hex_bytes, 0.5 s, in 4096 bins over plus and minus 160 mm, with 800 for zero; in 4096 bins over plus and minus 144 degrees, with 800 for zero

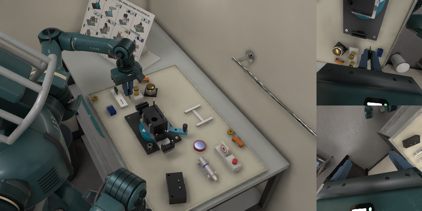R -59 767 325, 0 100 0, 12 0 99, 110. L -117 951 985, 0 100 0, -88 0 -47, 10. Base. Camera 1935, 0 72 69, 100 0 0

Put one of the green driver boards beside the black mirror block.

800800800800800800000DA262169E8027F9800FFF800800800
